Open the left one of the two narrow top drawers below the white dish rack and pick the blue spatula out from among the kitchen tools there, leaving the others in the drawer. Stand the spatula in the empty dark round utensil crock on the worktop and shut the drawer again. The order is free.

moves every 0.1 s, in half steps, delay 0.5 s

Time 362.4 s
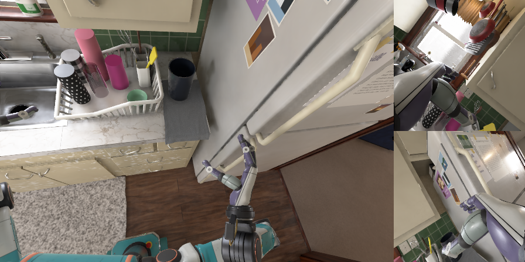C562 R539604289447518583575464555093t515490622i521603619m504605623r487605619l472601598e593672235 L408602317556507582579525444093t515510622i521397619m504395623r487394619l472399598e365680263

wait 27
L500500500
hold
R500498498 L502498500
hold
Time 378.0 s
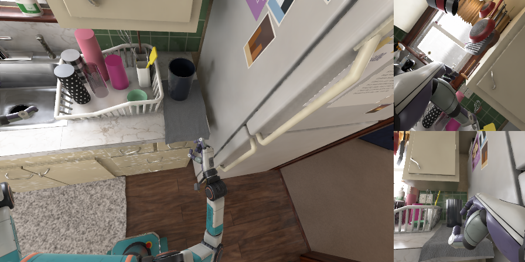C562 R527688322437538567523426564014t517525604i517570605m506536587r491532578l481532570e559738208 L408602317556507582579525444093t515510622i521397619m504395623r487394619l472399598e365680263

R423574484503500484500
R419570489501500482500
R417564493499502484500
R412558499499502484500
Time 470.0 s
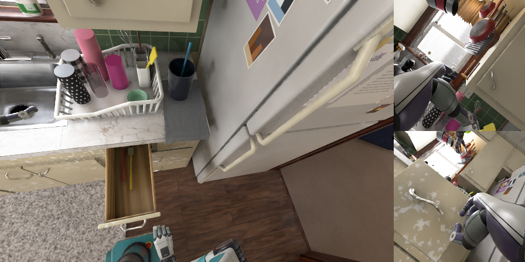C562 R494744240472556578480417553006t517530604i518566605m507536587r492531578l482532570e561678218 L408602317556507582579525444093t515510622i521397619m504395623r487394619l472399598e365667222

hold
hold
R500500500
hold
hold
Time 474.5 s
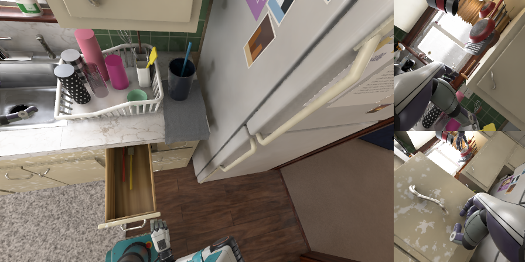C562 R491745249471557577480418553005t517530604i518564604m507536586r492531578l482532570e560677223 L408602317556507582579525444093t515510622i521397619m504395623r487394619l472399598e365667222

R478500609e478494541
R478500609498504498500i499504502m500501501e476496541
R478498609i499504503e472496540
R478498609500504500500e466498540
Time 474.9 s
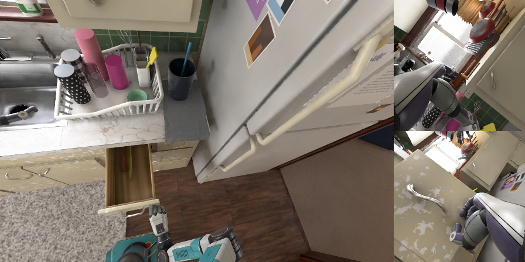C562 R488745265471557577480418553005t517530604i518564604m506536586r492531578l482532570e559677229 L408602317556507582579525444093t515510622i521397619m504395623r487394619l472399598e365667222

R478498609i499505503e462498540
R480498607e460498538
R480498603498502498500i499506503e456496537
R481498593e456498533
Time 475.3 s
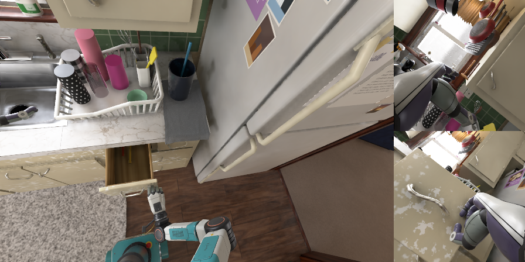C562 R484745288473557578481418554005t517530604i518564604m506536587r492531578l482532570e554676237 L408602317556507582579525444093t515510622i521397619m504395623r487394619l472399598e365667222

R485498581500502500500i499506503e458500528
R488498567
R489498555i498507503m500500499
R492498543
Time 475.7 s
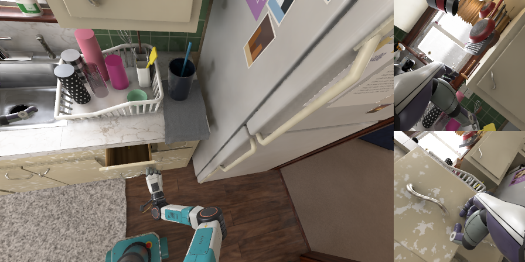C562 R479745313474557578482418554005t517530604i518564604m506537587r492531578l482532570e544675247 L408602317556507582579525444093t515510622i521397619m504395623r487394619l472399598e365667222

R494498532
R495496524
R497496520
R497498518
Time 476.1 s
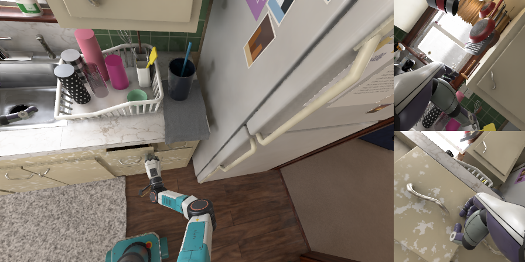C562 R476745328475557578483418554006t517530604i518564605m506537587r492531578l482532570e536675252 L408602317556507582579525444093t515510622i521397619m504395623r487394619l472399598e365667222

R497498518
R497498516
R499498516i499506502
R499496514
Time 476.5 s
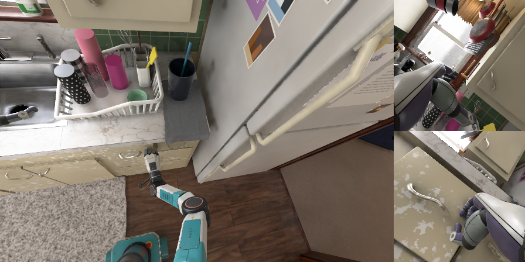C562 R475745334475557578482418554006t517530604i518565605m506537586r492531578l482532570e532675253 L408602317556507582579525444093t515510622i521397619m504395623r487394619l472399598e365667222

R499496512
R499498510
R499498510
R499498510
